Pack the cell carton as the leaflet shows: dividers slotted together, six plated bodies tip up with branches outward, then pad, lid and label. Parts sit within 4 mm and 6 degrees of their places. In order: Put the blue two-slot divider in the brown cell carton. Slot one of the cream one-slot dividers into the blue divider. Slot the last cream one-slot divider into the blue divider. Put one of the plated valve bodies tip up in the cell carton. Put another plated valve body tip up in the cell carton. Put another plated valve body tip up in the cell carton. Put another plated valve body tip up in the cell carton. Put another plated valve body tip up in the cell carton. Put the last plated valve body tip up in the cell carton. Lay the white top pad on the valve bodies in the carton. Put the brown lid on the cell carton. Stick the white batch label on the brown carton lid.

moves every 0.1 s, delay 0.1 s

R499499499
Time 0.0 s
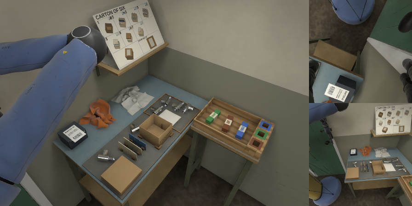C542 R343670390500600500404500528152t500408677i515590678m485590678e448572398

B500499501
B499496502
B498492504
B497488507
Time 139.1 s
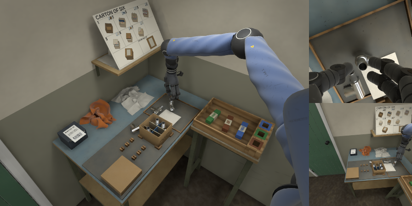C542 R528717513503600494545493411027t500474677i515524678m485524678e593590439

R499505498e494513501
Re496512501
hold
hold
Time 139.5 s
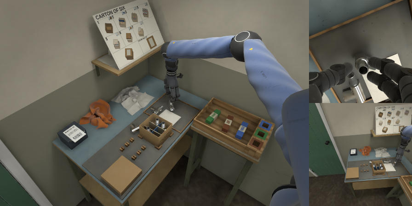C542 R528720513503600494545493411027t500474677i515524678m485524678e593593439

Rt500505500i500495500m500495500
Ri500497500m500497500
Rt500505498i500497499m500497499
Rt500504500i500497500m500497500
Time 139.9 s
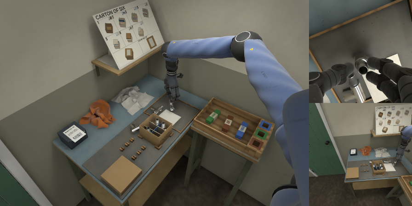C542 R528720513503600494545493411019t500479676i515521678m485521678e593593439

Rt500504500i500496500m500496500
hold
Rt500504500i500496500m500499500
Rt500501500i500499500m500499500
Rt500505498i500497499m500495499
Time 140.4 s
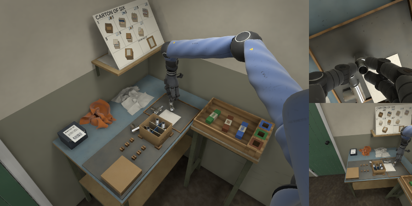C542 R528720513503600494545493411010t500484676i515516678m485517678e593593439

Rt500508496i500494497m500492497
Rt500508496
Rt500509497i500493498m500492497
hold
Rt500509497
Rm500492497
R500497498m500491497
R500492498t500510496i500493498
R499483497i500493497
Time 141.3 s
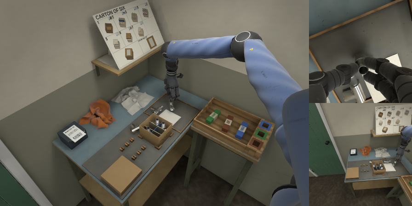C542 R528720512503600494545493411008t500485676i515515677m485517678e593593439

R497467492500498500500i500492497m500490497
R495456485500495500500t500511495m500489496
R491456476500493500500t500512495i500491497
R488462468500491499500
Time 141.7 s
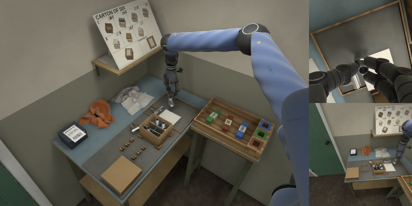C542 R526706508503600495549494413008t500485676i515515677m485516678e597585438

R485470463499488499500
R484475460499487499500e501482496
R483480457499487500500e502483496
R482483456499486500500
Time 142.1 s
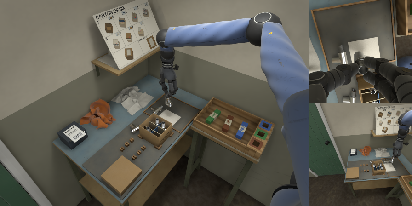C542 R519693489504600496566494425007t500486676i515514678m485516678e603572435

R482486455499486500500
R481489454498486500500
R481491454498485499500
R481494454499485499500
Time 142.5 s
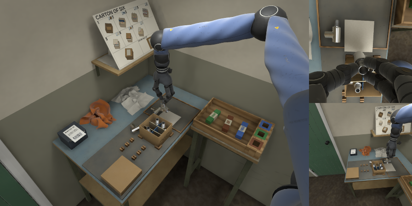C542 R511688470506600497581493442007t500486676i515514678m485516678e602567434

R481497454499486500500e490495499
R481499453499486500500e488495499
R481502453499485500500e486499500
R483506458499486500500e484501500
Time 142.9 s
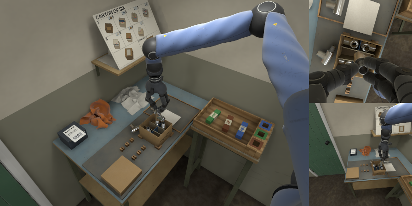C542 R503689449507600499592493462007t500486676i515514678m485516678e598564433

R488511468499490500500e487504501
R492511480499494500500
R497506491
hold
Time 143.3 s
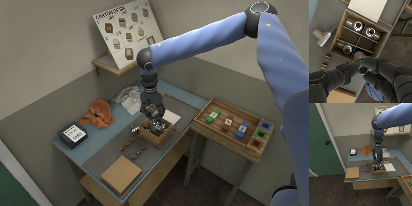C542 R499694440507600499596493472007t500486676i515514678m485516678e593566433

R500497498
hold
hold
hold
R500501498499500499500
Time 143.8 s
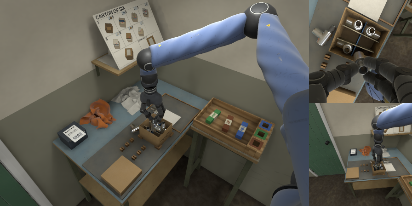C542 R499694440507600498596493472007t500486676i515514678m485516678e593566433

R501504497498500499500
R501510497499500499500
R501516498
R500519498
